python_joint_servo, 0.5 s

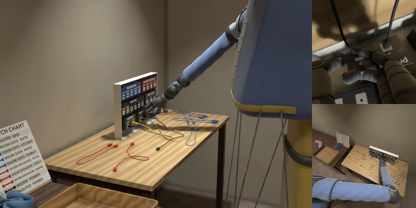R joints 16 85 -60 88 0 -16 34, 665 -872 902, 69 -23 -69, 56 78 29, 0, tips 0 -33 164, 15 -5 166, -15 -25 119. Torso joints 915. Base. Camera 290 1586 1573, 12 -96 -23, -99 -13 0
arm.servo_j([0.273, 1.486, -1.041, 1.544, -0.004, -0.287, 0.598])
arm.gripper.move(0.000)
arm.move_thumb(0.000, -0.033, 0.164)
arm.move_index(0.015, -0.005, 0.166)
arm.move_middle(-0.015, -0.025, 0.119)
torso.move(0.915)
base.move(0.000, 0.000, 0.000)

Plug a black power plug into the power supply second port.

arm.servo_j([0.273, 1.486, -1.041, 1.540, 0.000, -0.284, 0.595])
arm.gripper.move(0.005)
arm.move_thumb(0.000, -0.032, 0.164)
arm.move_index(0.015, 0.019, 0.177)
